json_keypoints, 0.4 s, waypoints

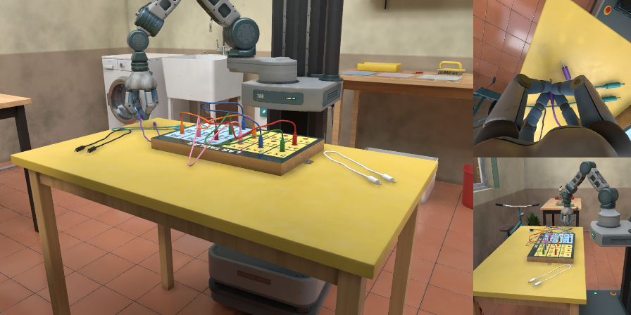R 312 -419 44, 0 0 -100, 41 91 0, 12, tips 0 -13 154, 9 0 152, 0 18 156, -19 0 156. Base. Camera 1447 556 349, -84 -44 -31, -46 89 -1
{"arm": {"points": [311.8, -419.0, 164.0, 305.0, -433.4, 44.0, 318.4, -403.9, 44.0], "thumb": [0.0, -13.4, 153.5], "index": [8.7, 0.0, 151.7], "middle": [0.0, 18.1, 156.0], "ring": [-18.9, 0.0, 156.2]}, "base": [0.0, 0.0, 0.000]}

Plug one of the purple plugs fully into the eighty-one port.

{"arm": {"points": [310.1, -406.0, 210.9, 306.3, -416.7, 91.0, 315.6, -399.1, 90.8], "thumb": [0.0, -13.8, 153.7], "index": [8.2, 0.0, 151.4], "middle": [0.0, 9.7, 151.9], "ring": [-9.5, 0.0, 151.5]}, "base": [-0.1, 0.0, 0.000]}
